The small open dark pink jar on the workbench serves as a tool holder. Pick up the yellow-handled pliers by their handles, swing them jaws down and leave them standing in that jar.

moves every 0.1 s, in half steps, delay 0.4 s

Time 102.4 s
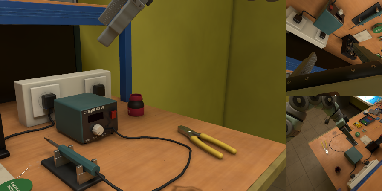C515 R479497388434573517513534407110e560459417

hold
R502502498
R506510494498502498500
R515522489494508496500e502502492
R527534482488512493500e503504490
R540548474486518493500e509508486
R550560471484522491500e511512483
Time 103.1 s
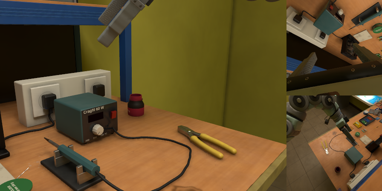C515 R480497388434573517513534407110e560459416

R560568469483526489500e511512479
R570574470483532487500e513512477
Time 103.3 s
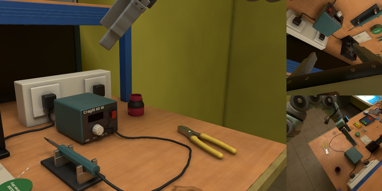C515 R481500386436575518510531405110e561459416

R580578472483538487500e513510475
R583578477483542489500e515514475
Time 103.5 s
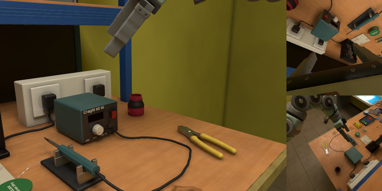C515 R486506383439577518504525403110e562461414

R585574483484544491500e515514475
R589570489488546491500e515512475
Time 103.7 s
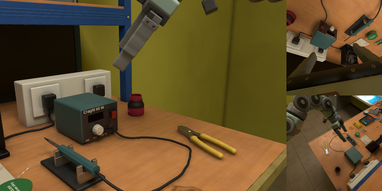C515 R493513380444581519494519402110e563462411

R588564497492548494500e515510475
R582556505494550498500e515510475
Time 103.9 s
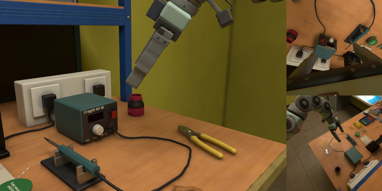C515 R502522377451584521481513403110e565464409

R576548510496550500500e515510481
R569540512498546502500e513508481
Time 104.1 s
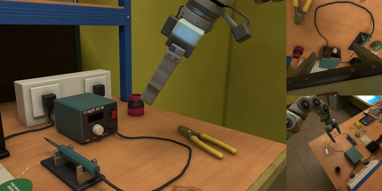C515 R511530376457587524465509407110e567465406

R561534513500542506500e511504481
R551526515502538508500e511502485
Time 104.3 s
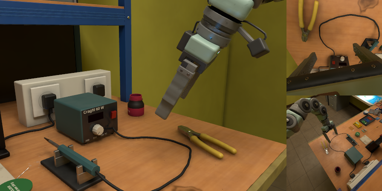C515 R520537376463588529449507414110e569466404

R541520516502532506500e509506488
R531514512502526506500e507502488
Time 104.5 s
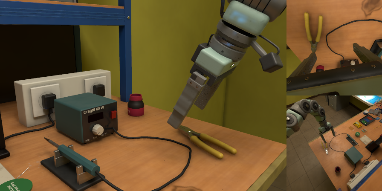C515 R528542377468588534434505425110e570467402

R524510509502520506500e505500490
R516504507502514504500e502500492
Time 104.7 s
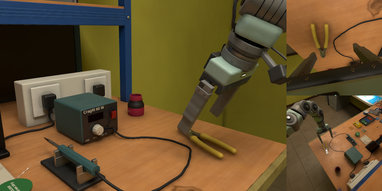C515 R534545379471588539424503435110e572468400

Re500500496
R502500500
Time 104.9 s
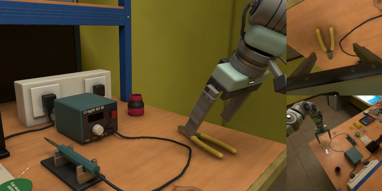C515 R538547380473587542417502444110e572468399

hold
hold
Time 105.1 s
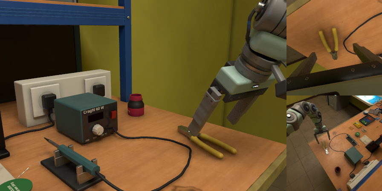C515 R540548381474586545413500450110e573468398

hold
R496508508500500500472
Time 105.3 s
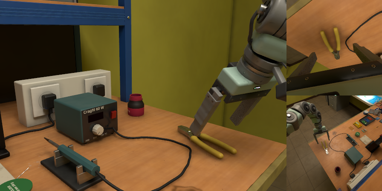C515 R541548382475586545413500451110e573468398

R493518516500500500464
R493530520e507526514
R493536518498500500460e511536515
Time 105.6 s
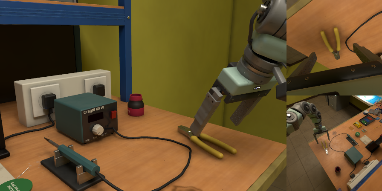C515 R541548382475586545413500451110e573468398

R493536514498500500465e510532509
R493534510
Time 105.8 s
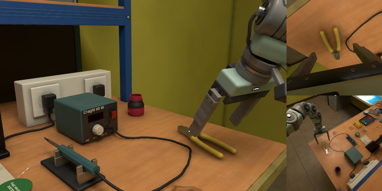C515 R540550383475585546413500451110e573469399

R496526508
R500520508
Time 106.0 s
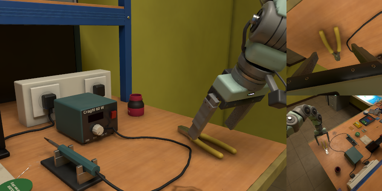C515 R540554385475586545413500452093e574473401

R500510502
hold
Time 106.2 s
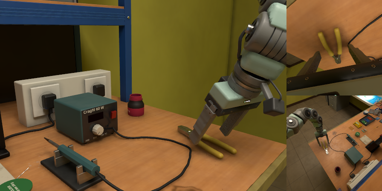C515 R539557386475586545413500452075e575475401

hold
R500500500500500500460
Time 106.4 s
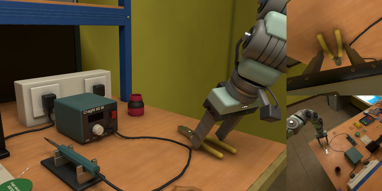C515 R539560387475586545412500452067e575477401

R500500500500500500460
R500500500500500500460
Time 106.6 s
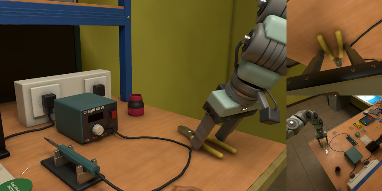C515 R539560387475586545413500451067e575477401

hold
R500500500500500500460
R500500500500500500460
R500500500500500500490
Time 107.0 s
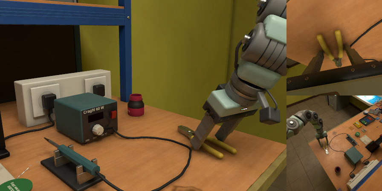C515 R539560387475586545413500451067e575477401

R500500500500500500490
R500500500500500500490
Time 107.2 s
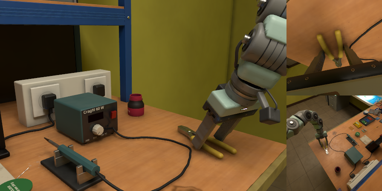C515 R539560387475586545413500452054e575477401

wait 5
R498480500498502500500
R494456500496506502500
R484442503488514503500
R478436507482522503500
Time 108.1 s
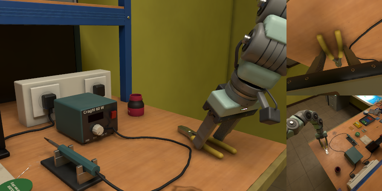C515 R539560387475586545413500452053e575477401

R471440514478526505500e477472553
R469446512476528505500e483482555
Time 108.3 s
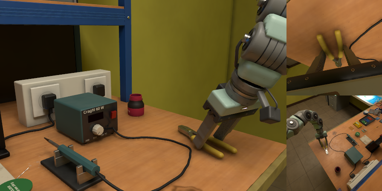C515 R539557387475586544412499452053e574474403

R469450516474530505500e483480557
R467452522474530507500
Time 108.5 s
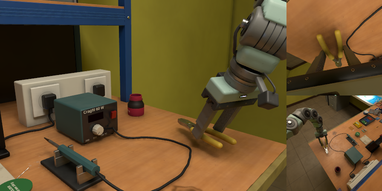C515 R537551387477588541410495458053e571470408

R468458528476530507500
R470460530476530505500
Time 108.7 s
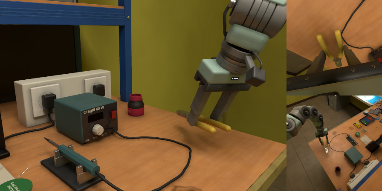C515 R534545388479591535406491467053e569468414

R468460532474530505500
R468464534474528507500
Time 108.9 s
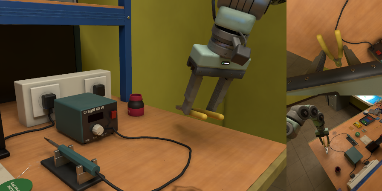C515 R531539390481594528403486479053e568466420

R470468538474528507500e506486570
R472470540474528505500e508482573
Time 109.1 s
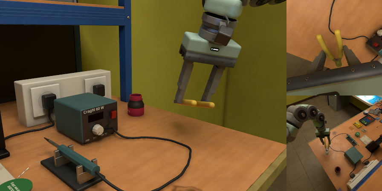C515 R528535393481596521402482491053e567464427

R473470545474528505500e512486571
R475472545476528507500e520492567
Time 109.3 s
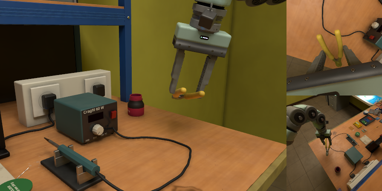C515 R524531397481597513402480504053e567462434

R475474545476530507500
R475476547474530505500
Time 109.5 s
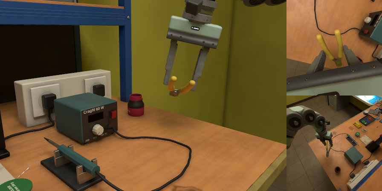C515 R521527401480598506404479516053e568460442

R475478551474528507500
R477480551474528507500
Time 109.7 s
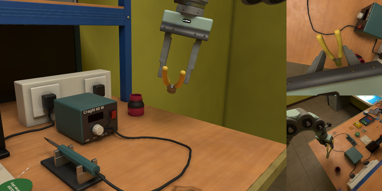C515 R518524406479598499406480529053e570459449

R481482549474528507500
R483482547476530507500
